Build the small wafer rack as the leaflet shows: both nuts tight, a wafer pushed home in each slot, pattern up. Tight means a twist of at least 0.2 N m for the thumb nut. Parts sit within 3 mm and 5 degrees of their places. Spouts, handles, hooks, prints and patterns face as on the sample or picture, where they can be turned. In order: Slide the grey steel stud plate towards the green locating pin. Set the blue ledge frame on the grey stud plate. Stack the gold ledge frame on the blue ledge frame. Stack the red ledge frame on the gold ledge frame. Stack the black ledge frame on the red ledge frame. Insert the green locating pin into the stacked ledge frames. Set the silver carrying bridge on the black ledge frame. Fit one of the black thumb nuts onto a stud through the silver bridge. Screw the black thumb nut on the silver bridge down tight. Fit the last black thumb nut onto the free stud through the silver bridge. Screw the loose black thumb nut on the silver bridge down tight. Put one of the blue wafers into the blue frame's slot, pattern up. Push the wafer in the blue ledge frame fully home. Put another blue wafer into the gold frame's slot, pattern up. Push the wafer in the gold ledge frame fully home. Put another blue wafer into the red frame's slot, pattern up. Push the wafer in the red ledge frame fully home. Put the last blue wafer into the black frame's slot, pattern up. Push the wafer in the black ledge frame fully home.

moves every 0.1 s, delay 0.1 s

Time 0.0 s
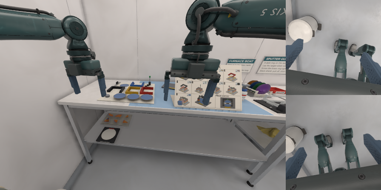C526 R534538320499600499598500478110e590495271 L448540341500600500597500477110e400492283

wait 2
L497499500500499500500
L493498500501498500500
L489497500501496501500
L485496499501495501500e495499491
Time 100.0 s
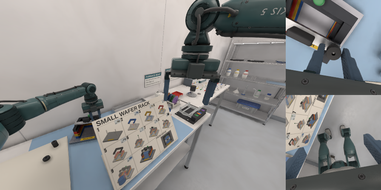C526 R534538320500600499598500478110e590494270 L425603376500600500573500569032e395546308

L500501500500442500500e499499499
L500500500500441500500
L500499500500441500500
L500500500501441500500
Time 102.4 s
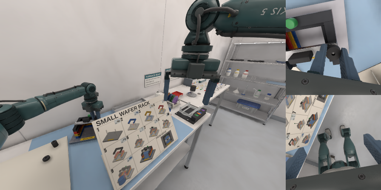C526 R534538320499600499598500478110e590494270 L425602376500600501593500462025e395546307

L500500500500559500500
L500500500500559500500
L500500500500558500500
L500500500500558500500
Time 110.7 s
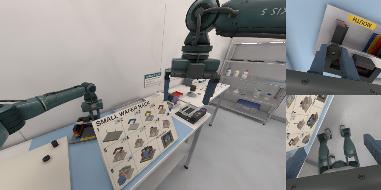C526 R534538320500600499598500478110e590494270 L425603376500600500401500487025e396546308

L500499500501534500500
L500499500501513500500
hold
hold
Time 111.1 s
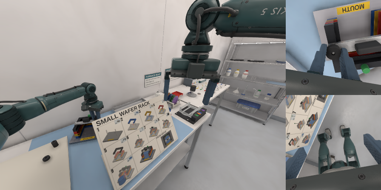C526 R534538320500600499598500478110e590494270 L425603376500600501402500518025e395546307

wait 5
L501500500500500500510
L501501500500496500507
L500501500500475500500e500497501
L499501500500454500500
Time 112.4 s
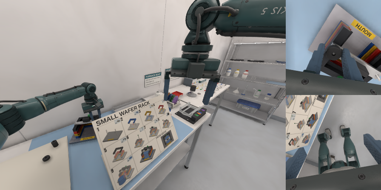C526 R534538320499600499598500478110e590494270 L425603376500600501432501426032e395545307

L500500500500442500500
L500500499499441500500
L500500500500441500500
L500500500500441500500e500498501
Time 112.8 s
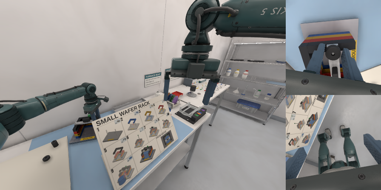C526 R534538320500600499598500478110e590494270 L425603376500600500503500400032e395546308

L500500500500442500500
L500500500500442500500
L500500500500442500500
L500500500500442500500e500500500
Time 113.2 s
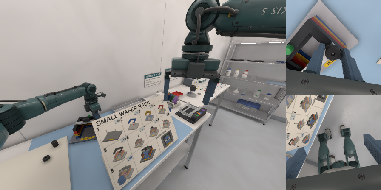C526 R534538320499600499598500478110e590494270 L425603376500600500585500447032e395546308

L500500500500441500500
L500500500500441500500
L500500500500441500500e499498499
L500500500500442500500
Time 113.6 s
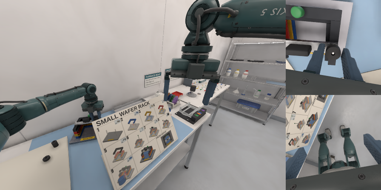C526 R534538320500600499598500478110e590494270 L425603376500600500598500520032e395546308

L500499500500442500500
L500500500500441500500
L500501500500441500500e499498499
L500500500500441500500
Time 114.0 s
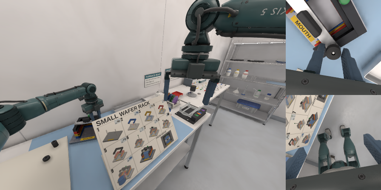C526 R534538320499600499598500478110e590494270 L425603376500600500547500588032e395546308

L500499500500442500500
L500500500500442500500
L500501500500441500500e499499499
L500500500500445500500
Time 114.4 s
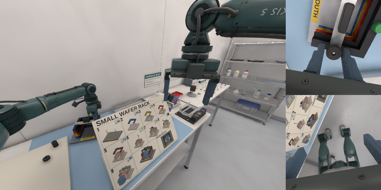C526 R534538320500600499598500478110e590494270 L425603376501600500452500588032e395546308

L500499500500466500500
L500500500500488500500
hold
hold
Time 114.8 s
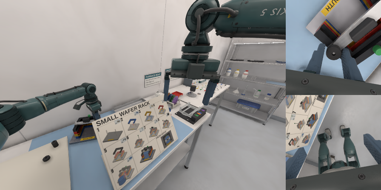C526 R534538320499600499598500478110e590494271 L425603376501600500428500570032e395546308

hold
hold
L500501500
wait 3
L500500500500524500468
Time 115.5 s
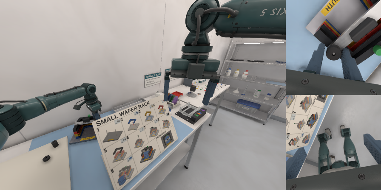C526 R534538320499600499598500478110e590494271 L425603376501600500428500570032e395546308

L500500500500548500500
L500500500500558500500e499497499
L501500500500559500500
L501500500500559500500
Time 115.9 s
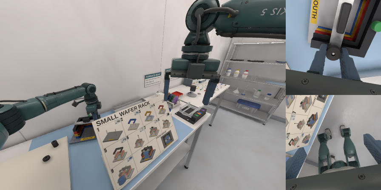C526 R534538320499600499598500478110e590494270 L425603376500600500488500599026e395546308

L501500500500558500500
L501500500500558500500
L500500500500559500500e499498499
L500500500500559500500
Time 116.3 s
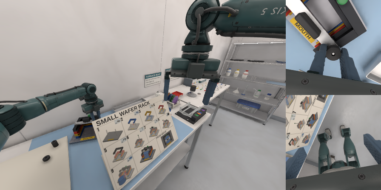C526 R534538320499600499598500478110e590494270 L425603377500600500576500565026e395546308

L501500500500559500500
L501500500500559500500
L501500500500558500500e500497501
L501500500500558500500
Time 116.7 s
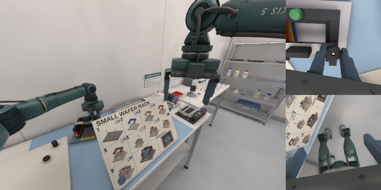C526 R534538320500600499598500478110e590494270 L425603377500600501600500494026e395546308

L500500500500559500500
L500500500500559500500
L501500500500559500500
L501500500500559500500e500499500
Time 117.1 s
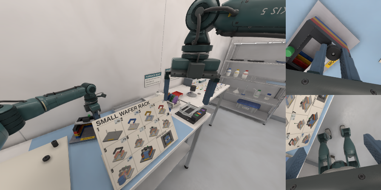C526 R534538320499600499598500478110e590494270 L425603377500600501551501414026e395546307

L501500500500559500500
L500499500500559500500
L500499500500558500500e499498499
L500499500500558500500
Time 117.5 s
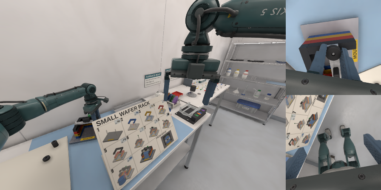C526 R534538320500600499598500478110e590494270 L425603376500600501466501406026e395546307

L501499500500558500500
L501499500500559500500
L501499500500559500500e500498500
L500499500500559500500
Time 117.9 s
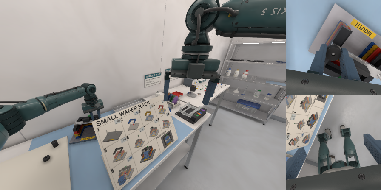C526 R534538320500600499598500478110e590494270 L425604376501600501406501466026e395546307

L500499500500554500500
L500499500500534500500
L501499500500513500500
hold
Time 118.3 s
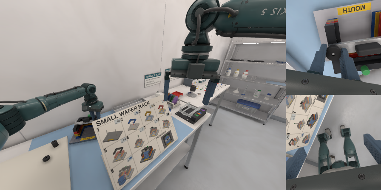C526 R534538320500600499598500478110e590494270 L425604376500600500401500517026e395546307

hold
L500499500500477500510
L500499500500453500507e499498499
L500499500500444500500
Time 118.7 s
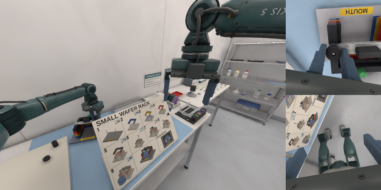C526 R534538320499600499598500478110e590494270 L425603377501600501401501485033e395546307

L500500500500444500500
L500501499499445500500e500499500
L500501499499445500500
L500500500500445500500
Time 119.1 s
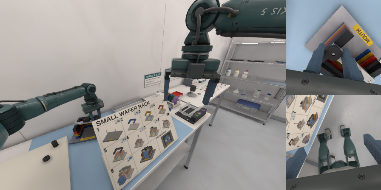C526 R534538320499600499598500478110e590494270 L425603376501600500445501417033e395546308

L500501500500444500500
L499500500500444500500e500498501
L500500500500445500500
L500499500500445500500
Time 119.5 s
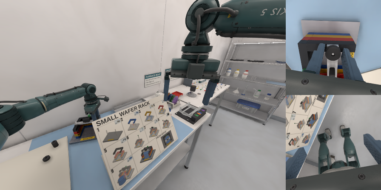C526 R534538320499600499598500478110e590494271 L425603377501600501524501403033e395546307

L500500500499445500500
L499500500500444500500e500499501
L500500500500444500500
L500500500500445500500
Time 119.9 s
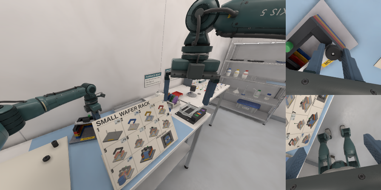C526 R534538320499600499598500478110e590494270 L425603376500600501583500444033e395546307

L500501500500445500500e500500500
L500500500500445500500
L500499500500444500500
L500500500500444500500e500498501
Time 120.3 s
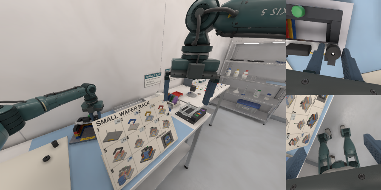C526 R534538320499600499598500478110e590494271 L425603376500600501595500533033e395546307

L500500500500445500500
L500500500500445500500
L500500500500445499500
L500500500500444500500e500499500
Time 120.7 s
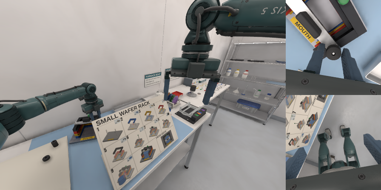C526 R534538320499600499598500478110e590494270 L425603377501600501540499591033e395546308

L500500500500444500500
L501500500500445500500
L500501500500448500500
L500500500500468500500e499498499
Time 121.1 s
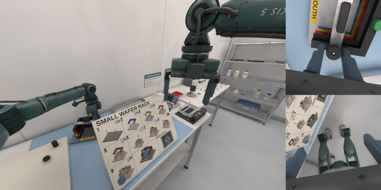C526 R534538320500600499598500478110e590494270 L425603376500600500461500592033e395546308

L500499500500489500500
hold
L500500500500500500500
L500501500500504500467
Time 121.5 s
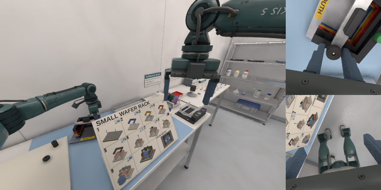C526 R534538320499600499598500478110e590494270 L425603376500600500452500588033e395545308

L500501500500522500500
L500500500500541500500
L501500500500550500500
L501500500500552500500e500499500
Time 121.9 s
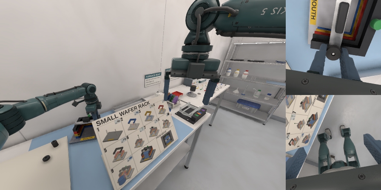C526 R534538320499600499598500478110e590494270 L425603377500600501501499600026e395546308

L501500500500552500500
L501499500500552500500
L500499500500552500500e499498499
L500499500500552500500
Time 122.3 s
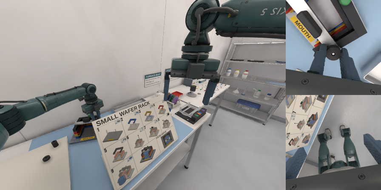C526 R534538320500600499598500478110e590494270 L425603376500600501571499571026e395546307

L501499500500552500500
L501499500500552500500
L501499500500553500500
L501499500500551500500e500498500
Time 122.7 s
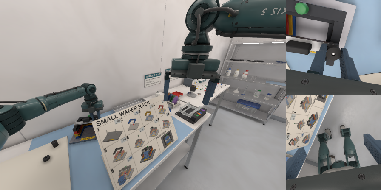C526 R534538320500600499598500478110e590494270 L425603376500600501600500501026e395546307

L500499500500545500500
L500499500500538500500
L500499500500535500500
L501499500500534500500
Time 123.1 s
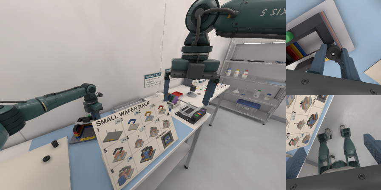C526 R534538320500600499598500478110e590494270 L425604376500600501586500449026e395546307

L501499500500534500500e500498500
L501499500500534500500
L500499500500534500500
L500499499500532500500
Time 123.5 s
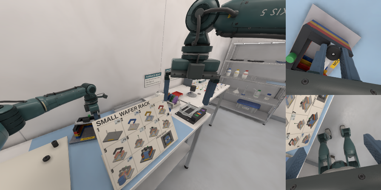C526 R534538320499600499598500478110e590494270 L425604377500600501545500411025e395546307

L500499499500524500500
L500499499500516500500
L500499500500513500500
L500500500500496500500
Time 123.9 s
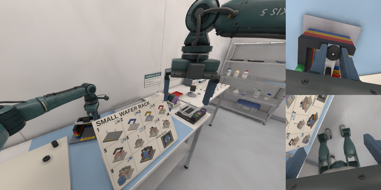C526 R534538320499600499598500478110e590494270 L425604376501600501518500402024e395547307

hold
hold
hold
hold
L500500500500508500500
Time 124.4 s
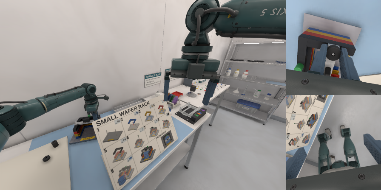C526 R534538320499600499598500478110e590494270 L425604377501600501525500403024e395547308

L500500500500518500500
L500500500500522500500
L500500500500521500500
L500500500500514500500
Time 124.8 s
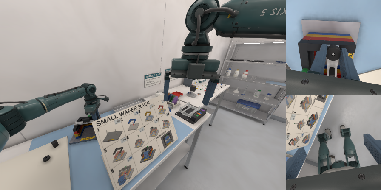C526 R534538320499600499598500478110e590494271 L425604377501600500498500400024e395547308

hold
hold
L500500500500501500520
hold
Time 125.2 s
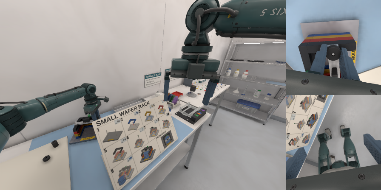C526 R534538320499600499598500478110e590494271 L425604377501600500494500400024e395547308

hold
hold
L500497500
L500485500
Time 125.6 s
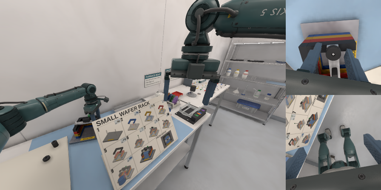C526 R534538320499600499598500478110e590494270 L425603377501600500493500400044e395547308

L499474496500498500500
Re500500500 L492477481500483500500e483489485
L485488463500467500500
L479503451500456500500
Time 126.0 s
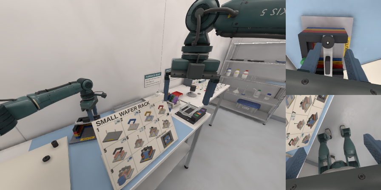C526 R534538320499600499598500478110e590494270 L422595369500600501518501402044e388544301

L476514446500450500500
L474518448499448500500
L471519452499448500500
L466519459499449500500
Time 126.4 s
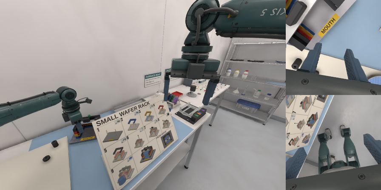C526 R534538320499600499598500478110e590494271 L411601347500600501580501440044e374545281

L461519464500449499500
L456519470500449499500
L453518475499449500500
L453518480499451500500e494498470
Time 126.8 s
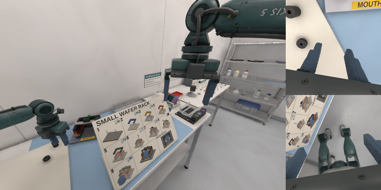C526 R534538320499600499598500478110e590494271 L395608335500600501600500503044e369545266

L456518482500455500500e496499476
L468519487500467500500e497499485
L482518493500482500500e498500495
L492512498500492501500
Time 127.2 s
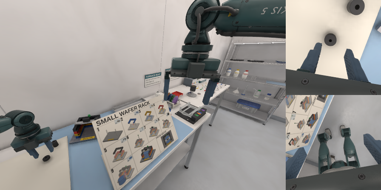C526 R534538320500600499598500478110e590494271 L378617328501600501581499559044e367544256

hold
hold
hold
hold
L500509501500501499500
